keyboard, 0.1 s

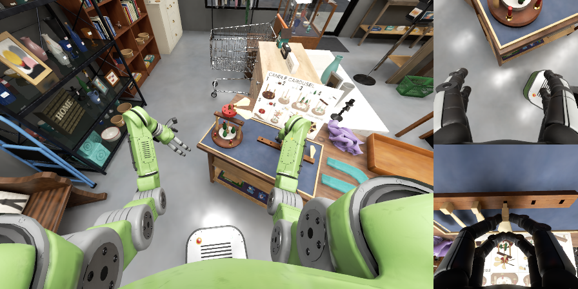R 385 662 493, 23 89 40, -87 0 49, 7, tips 18 -11 147, 18 11 147, -18 6 145, -18 -5 145. L -193 608 438, 40 89 23, 56 -3 -83, 126, tips 18 74 147, 18 -74 147, -18 -74 147, -18 74 147. Base. Camera 735, 0 82 57, 100 0 0

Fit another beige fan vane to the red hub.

R> a6 r8 w3 q1 x7
